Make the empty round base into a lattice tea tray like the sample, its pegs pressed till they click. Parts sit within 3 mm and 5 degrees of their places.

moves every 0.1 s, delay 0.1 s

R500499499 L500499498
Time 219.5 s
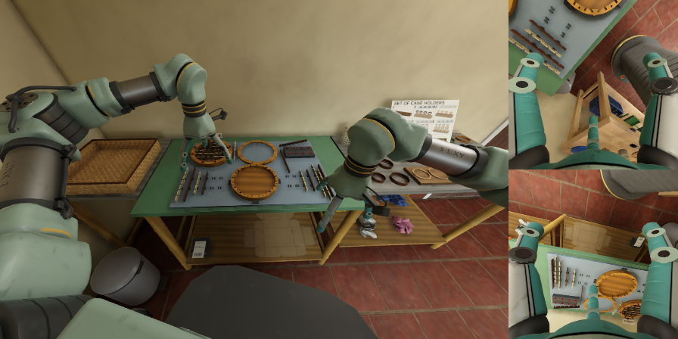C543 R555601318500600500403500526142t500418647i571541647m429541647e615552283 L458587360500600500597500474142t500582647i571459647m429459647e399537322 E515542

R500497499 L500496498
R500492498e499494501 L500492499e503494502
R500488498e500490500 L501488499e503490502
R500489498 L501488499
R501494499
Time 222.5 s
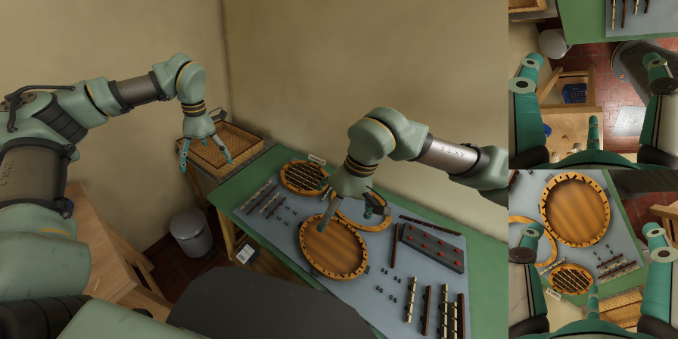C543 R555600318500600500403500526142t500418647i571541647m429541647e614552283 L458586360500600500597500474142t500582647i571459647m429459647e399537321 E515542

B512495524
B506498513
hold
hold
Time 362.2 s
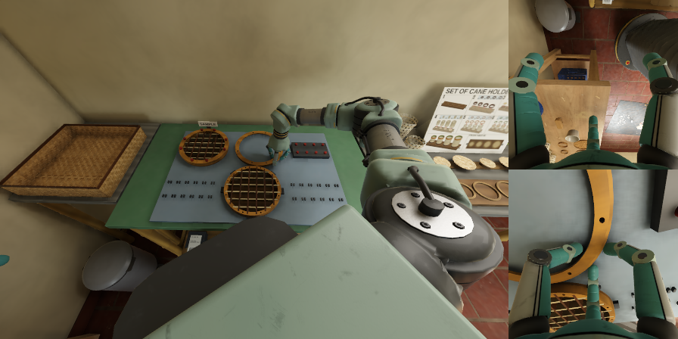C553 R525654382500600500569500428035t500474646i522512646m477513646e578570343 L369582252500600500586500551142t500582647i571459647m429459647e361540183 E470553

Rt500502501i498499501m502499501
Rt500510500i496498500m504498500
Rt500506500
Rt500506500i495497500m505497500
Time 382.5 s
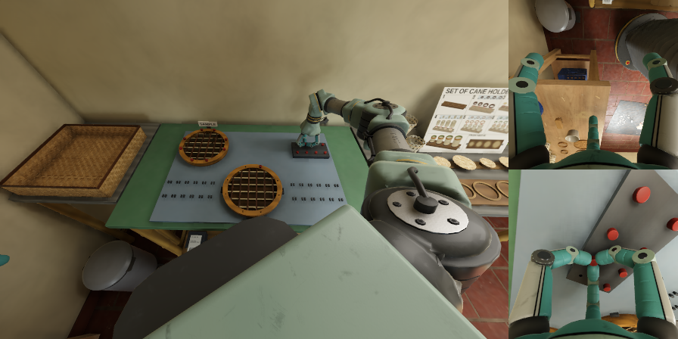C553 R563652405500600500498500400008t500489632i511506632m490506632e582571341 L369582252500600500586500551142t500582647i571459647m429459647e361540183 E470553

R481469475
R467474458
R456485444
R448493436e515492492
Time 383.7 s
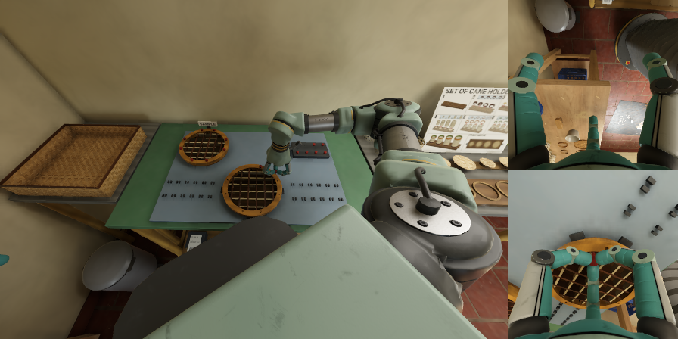C553 R518643351500600500498500400007t500489632i511506632m490506632e587568339 L369582252500600500586500551142t500582647i571459647m429459647e361540184 E470553

R444499431
R445499432e433521517
R449500435
R455501442
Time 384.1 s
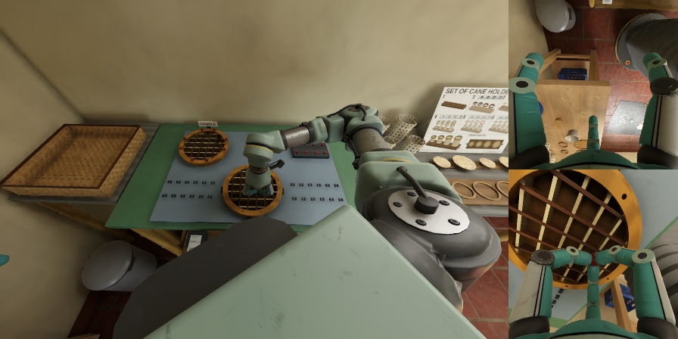C553 R499643328500600500498500400007t500489632i511506632m490506632e570575345 L369582252500600500586500551142t500582647i571459647m429459647e361540184 E470553

R466504456
R479507472
R490508486
hold
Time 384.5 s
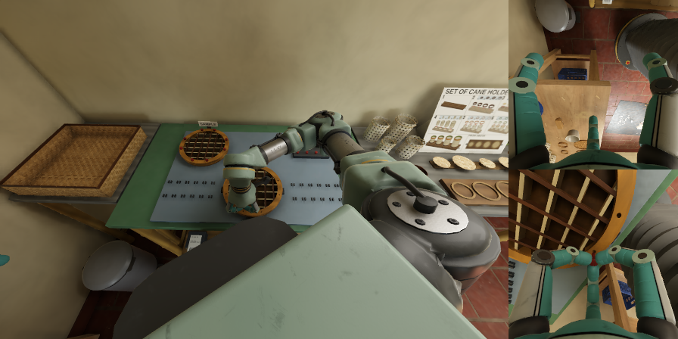C553 R488645315500600500498500400007t500489632i511506632m490506632e551581347 L369582252500600500586500551142t500582647i571459647m429459647e362540184 E470553

hold
hold
hold
hold
hold
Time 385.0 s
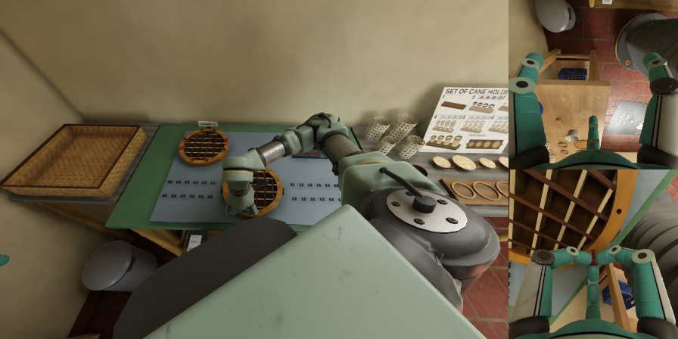C553 R487646314500600500498500400007t500489632i511506632m490506632e549583347 L369582252500600500586500551142t500582647i571459647m429459647e361540184 E470553

R502499500
R502499501
hold
hold
hold
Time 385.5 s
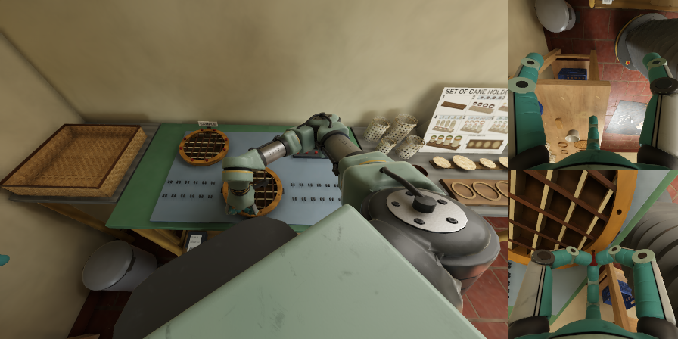C553 R488646314500600500498500400007t500489632i511506632m490506632e550583347 L369582252500600500586500551142t500582647i571459647m429459647e361540184 E470553

hold
R501501500
R501503500
R501505500
R501506500
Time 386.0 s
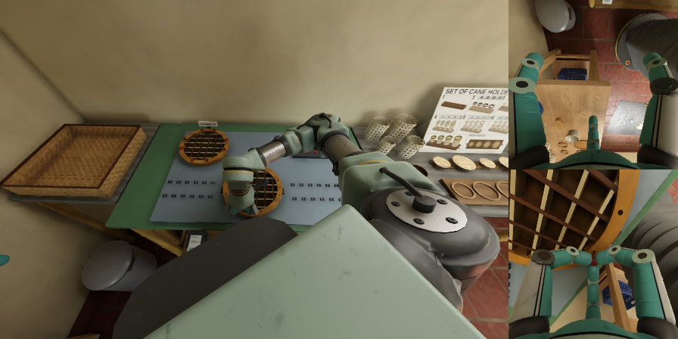C553 R487647314500600500498500400007t500489632i511506632m490506632e550583347 L369582252500600500586500551142t500582647i571459647m429459647e361540184 E470553

R501506500
R502506499
R502506500
R501507500
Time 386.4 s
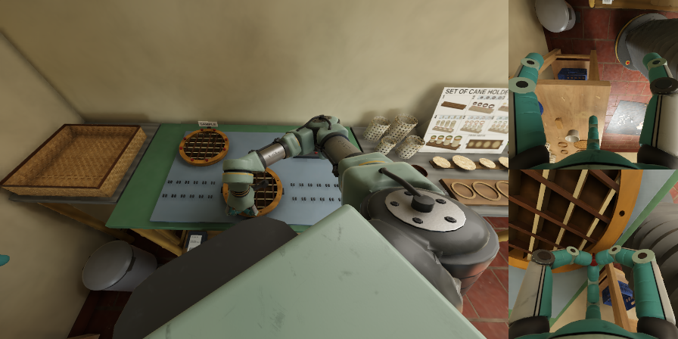C553 R487649314500600500498500400007t500489632i511506632m490506632e550584346 L369582252500600500586500551142t500582647i571459647m429459647e361540184 E470553

R501508500t500513490i480490483m518489484
R501507500
R501508500
R501509500
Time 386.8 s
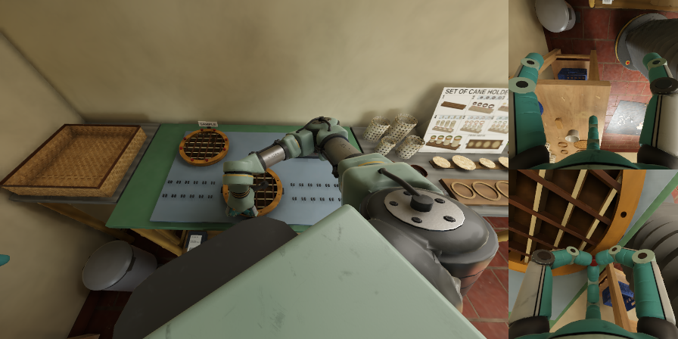C553 R487650314500600500498500400008t500489632i511506632m490506632e550585346 L369582252500600500586500551142t500582647i571459647m429459647e361540184 E470553

hold
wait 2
R502503500t500507495i489494492m510494493
R502502500t500499500i499500500m501500500
R502500500t500498500i501501500m499501500
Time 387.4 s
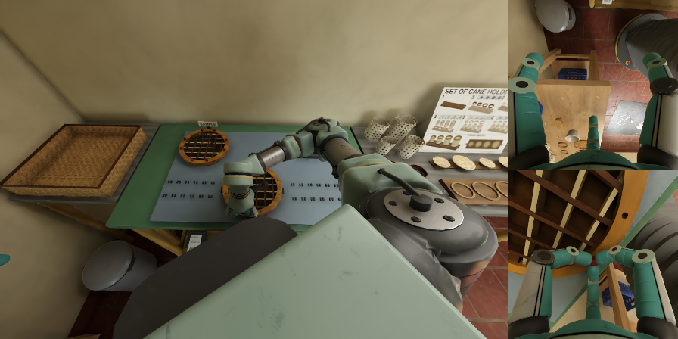C553 R487652315500600500498500400008t500489631i511506632m490506632e550586346 L369582252500600500586500551142t500582647i571459647m429459647e361540184 E470553

R502498500t500497500i502501500m498501500
R502493501t500496500i503502500m497502500
R503487502
R510481510m498501500
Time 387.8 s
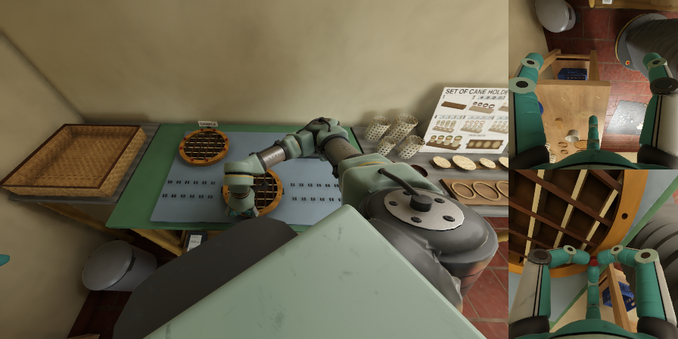C553 R488651315500600500498500400014t500485632i513507631m487508632e550586345 L369582252500600500586500551142t500582647i571459647m429459647e361540184 E470553

R520478519
R535483535t500499501i501501501
R548490548m499500501
R557496557
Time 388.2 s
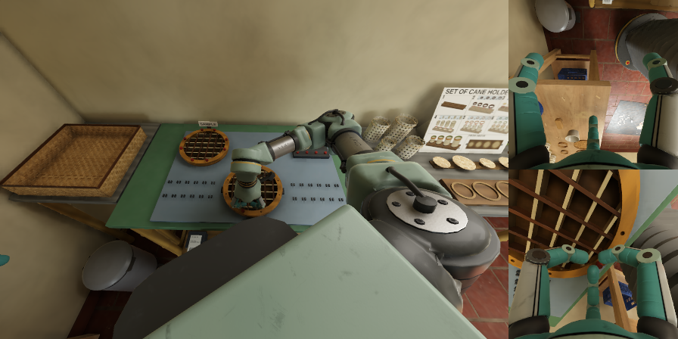C553 R495645322500600500498500400017t500483632i514508632m486508632e558580347 L369582252500600500586500551142t500582647i571459647m429459647e362540184 E470553

R560498561
R561499562
R561499562
R561499562
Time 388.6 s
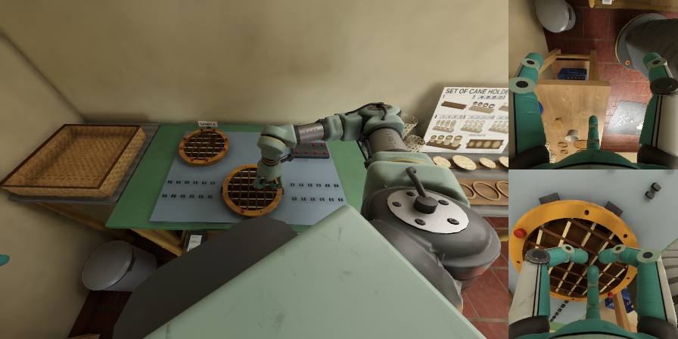C553 R514644342500600499498499400018t500483632i515509632m485508633e581572342 L369582252500600500586500551142t500582647i571459647m429459647e361540184 E470553

R561499562
R561498562
R561499562
R561499561
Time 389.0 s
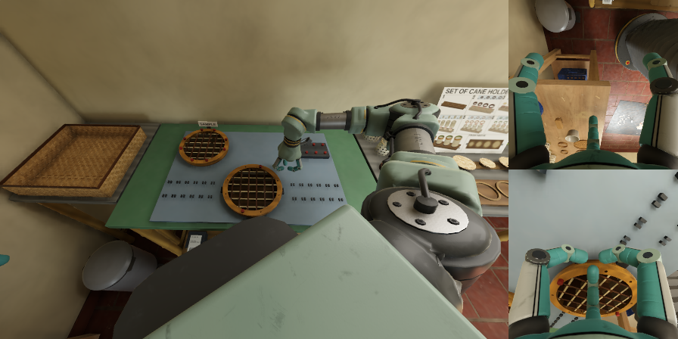C553 R534644364500600499498499400018t500483632i515509632m485508633e594566335 L369582252500600500586500551142t500582647i571459647m429459647e361540184 E470553

R561499561
R560498561e498493503
R560499561e491497507
R558501560
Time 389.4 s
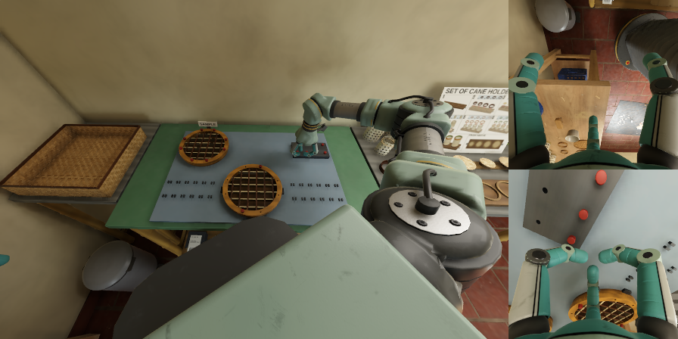C553 R554645384500600499497499400018t500483632i515509632m485508633e598564333 L369582252500600500586500551142t500582647i571459647m429459647e361540184 E470553

R554506555
R543515542
R530523528
R516523514m500501500
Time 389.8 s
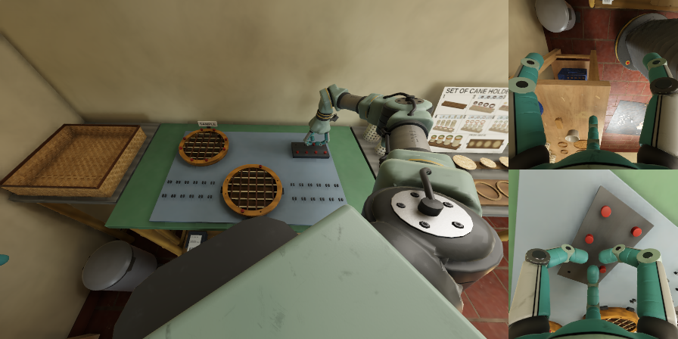C553 R571647402499600499497499400018t500483632i515509632m485508633e591565337 L369582252500600500586500551142t500582647i571459647m429459647e361540183 E470553

R506517506
R502509501
hold
hold
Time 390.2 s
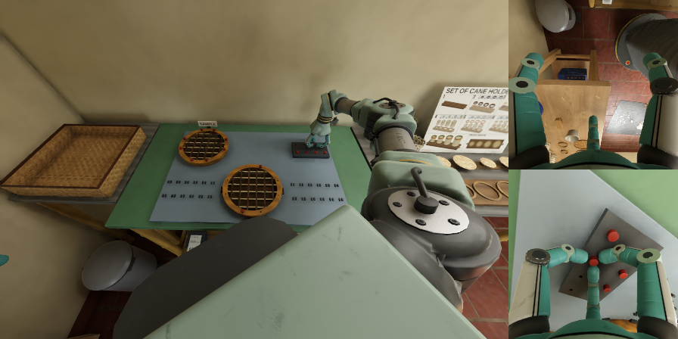C553 R574653405500600499498499400018t500483633i515509632m485509633e585570339 L369582251500600500586500551142t500582647i571459647m429459647e361540183 E470553

hold
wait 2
R499498498
R498498498
hold
